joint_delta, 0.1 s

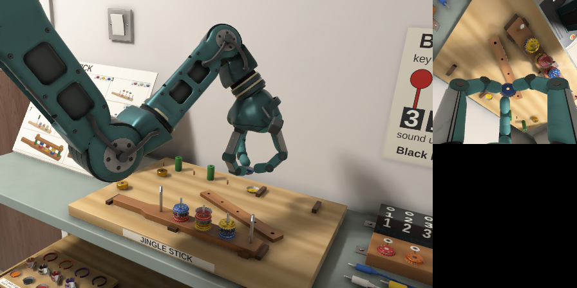R joints 18 25 105 -33 -102 -140, 481 -192 130, 1 0 -100, -29 96 -1, 25, tips 0 -15 135, 21 12 136, -20 12 136. Torso joints 696. Base. Camera -133 -460 414, 82 46 -33, 50 -86 5

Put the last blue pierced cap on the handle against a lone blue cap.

R463429603504473474485t500503498i493496496m506496496 B500500500
